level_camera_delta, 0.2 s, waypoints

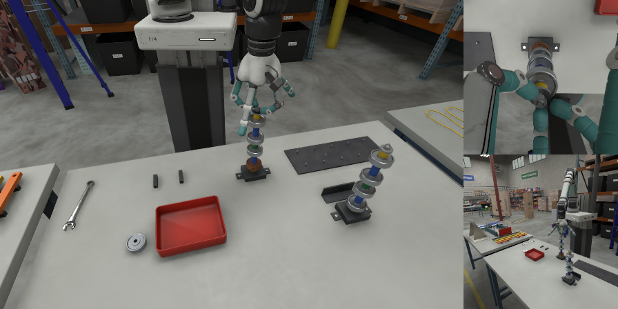R 62 336 543, 0 100 0, -77 0 64, 21, tips 0 -18 132, 112 -36 130, 11 15 133, -11 15 133, -112 -36 129. Base. Camera 575, -1 67 74, 100 1 0

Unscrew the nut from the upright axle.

R500500500500506500500t500500500i502500498m500500500r500500500l500500500
